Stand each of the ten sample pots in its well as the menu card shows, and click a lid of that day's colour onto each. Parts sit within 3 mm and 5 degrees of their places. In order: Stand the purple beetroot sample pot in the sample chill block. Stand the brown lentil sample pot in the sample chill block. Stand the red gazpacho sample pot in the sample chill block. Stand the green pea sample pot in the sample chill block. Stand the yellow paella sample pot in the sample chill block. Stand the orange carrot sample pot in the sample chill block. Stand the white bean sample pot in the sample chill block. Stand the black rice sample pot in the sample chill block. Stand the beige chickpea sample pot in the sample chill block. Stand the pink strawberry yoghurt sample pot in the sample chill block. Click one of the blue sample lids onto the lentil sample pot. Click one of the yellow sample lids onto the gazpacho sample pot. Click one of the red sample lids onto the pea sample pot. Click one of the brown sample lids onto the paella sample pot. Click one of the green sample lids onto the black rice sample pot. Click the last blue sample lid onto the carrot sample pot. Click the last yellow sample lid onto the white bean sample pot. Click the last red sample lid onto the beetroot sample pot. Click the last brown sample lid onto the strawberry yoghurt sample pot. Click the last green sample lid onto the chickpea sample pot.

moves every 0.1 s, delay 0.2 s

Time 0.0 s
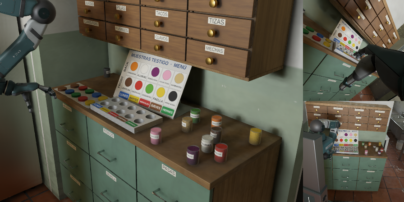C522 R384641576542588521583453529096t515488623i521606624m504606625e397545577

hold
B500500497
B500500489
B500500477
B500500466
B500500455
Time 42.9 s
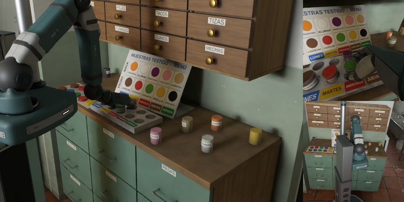C522 R467653596489571569599501515050t515514625i522580626m504579625e438530544

R506472496500502500500
R515470492500504500500t500498500i499502500m500502500
R529476486501507500500
R540483481501510500500
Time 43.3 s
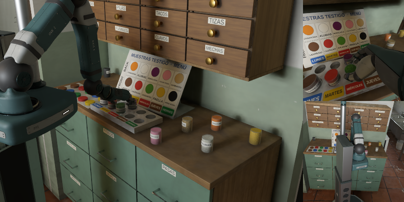C522 R468646595490571570599501514050t515515625i522579626m504579625e435524539

R548491478501512500500
R551495476501512499500
R553499475502512499500
R553501475502512499500
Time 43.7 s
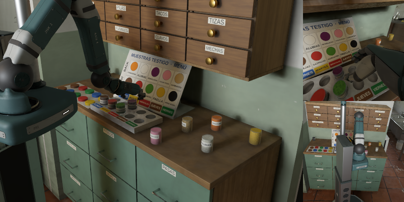C522 R483638589498570571600501501053t515513625i521581626m504581625e437519531

R553502474501511499500
R553502474501511499500
R553502474501511499500
R553503473501510499500
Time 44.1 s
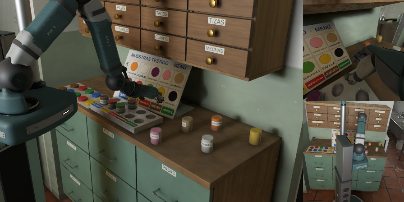C522 R505638579511568572599501485053t515513625i521581626m504581625e445522526

R553503473501510498500
R552503474501509498500
R552503474501509498500
R553502474501509499500
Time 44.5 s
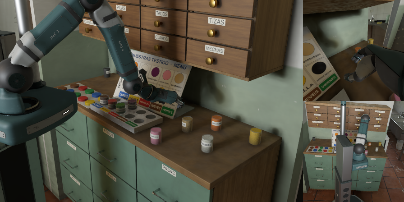C522 R527639570522567571596500471053t515513625i521581626m504581625e454527521

R553503473502508499500
R553503473501508498500
R552503474501507498500
R552503474501507499500
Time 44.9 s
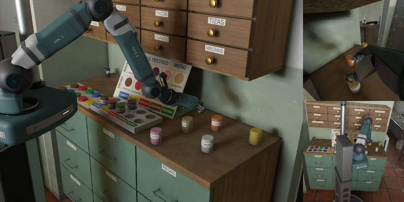C522 R549640560531565569591499460053t515513625i521581626m504581625e462534517

R552503474501507499500
R552503474501507499500
R553503475501506499500
R553504475501506499500
